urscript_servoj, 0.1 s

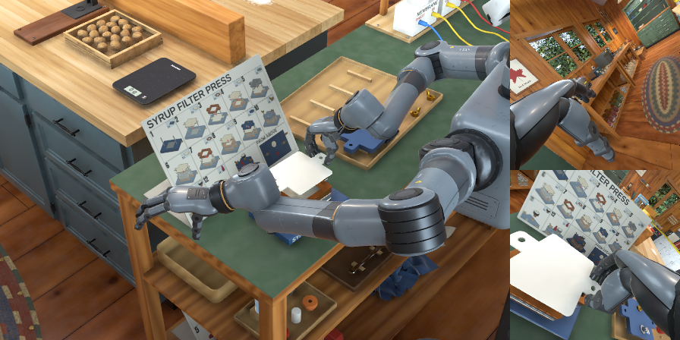R joints 61 34 -74 123 30 -105 105, 486 17 139, 0 1 -100, 98 -20 0, 28, tips 17 24 123, 25 69 124, 6 69 124, -13 38 59. L joints 69 123 -96 125 13 -39 106, 546 511 269, 38 25 -89, -77 -46 -45, 96, tips 17 13 122, 29 -106 123, 6 -107 125, -18 -107 121. Torso joints 707. Base. Camera -220 1238 1294, 46 -61 -65, -81 -58 -3
servoj([1.0630, 0.5860, -1.2999, 2.1504, 0.5212, -1.8258, 1.8278]) # right
rq_move(180) # right
set_thumb([0.017, 0.024, 0.123]) # right
set_index([0.025, 0.069, 0.124]) # right
set_middle([0.006, 0.069, 0.124]) # right
set_ring([-0.013, 0.038, 0.059]) # right
servoj([1.2066, 2.1424, -1.6747, 2.1837, 0.2343, -0.6831, 1.8455]) # left
rq_move(0) # left
set_thumb([0.017, 0.013, 0.122]) # left
set_index([0.029, -0.106, 0.123]) # left
set_middle([0.006, -0.107, 0.125]) # left
set_ring([-0.018, -0.107, 0.121]) # left
set_torso([0.707])
set_base([0.000, 0.000, 0.0000])

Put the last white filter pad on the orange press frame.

servoj([1.0598, 0.5858, -1.3042, 2.1497, 0.5158, -1.8230, 1.8294]) # right
rq_move(219) # right
set_thumb([0.019, 0.048, 0.116]) # right
set_index([0.025, 0.055, 0.121]) # right
set_middle([0.006, 0.057, 0.120]) # right
set_ring([-0.013, 0.037, 0.059]) # right
set_base([0.000, 0.000, -0.0002])
